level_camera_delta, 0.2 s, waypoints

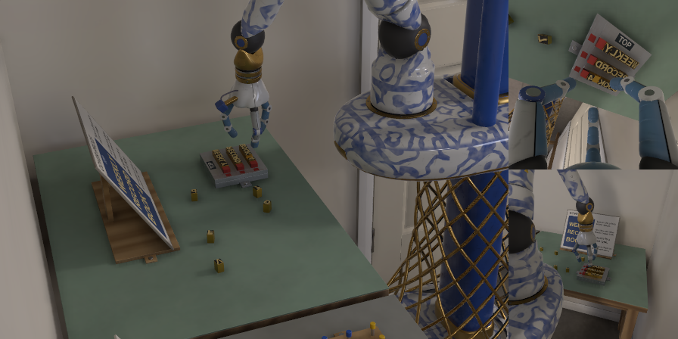R -51 885 1716, -3 99 10, -30 -10 95, 59, tips 0 -38 147, 32 19 147, -32 19 146. Base. Camera 990, -2 50 87, 100 5 0

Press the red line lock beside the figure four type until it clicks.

R485466520494499498501t500500500i501500500m499500500 B500500500
